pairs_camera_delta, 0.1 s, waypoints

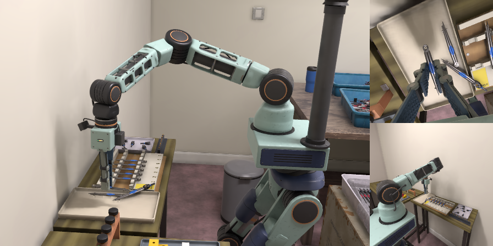R -235 179 1255, -5 95 32, 17 -30 94, 13. Base. Camera 1471, 4 -94 -33

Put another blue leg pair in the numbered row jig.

position x=+9 y=-32 z=+36 rotation rx=-0.8 ry=+24.5 rz=+7.8 grip=-5
